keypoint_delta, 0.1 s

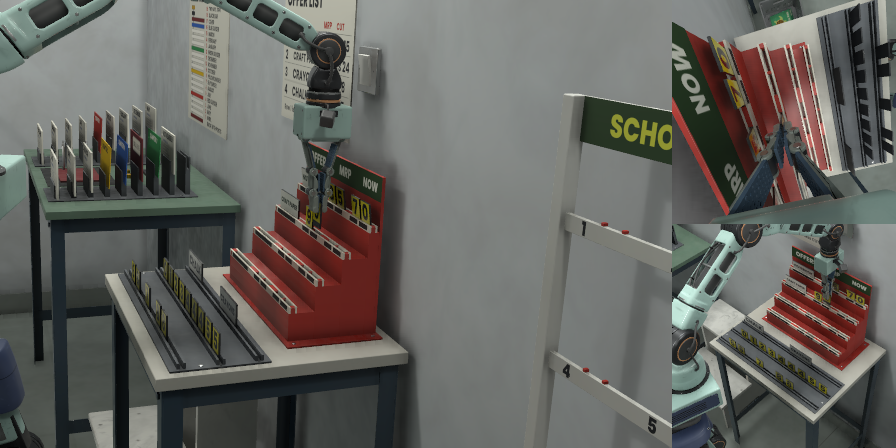R -13 367 1642, 0 100 -1, -93 0 -37, 3. Base. Camera 572, 1 24 97, 100 -5 0

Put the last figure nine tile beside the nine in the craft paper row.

R500502499496500499505500502
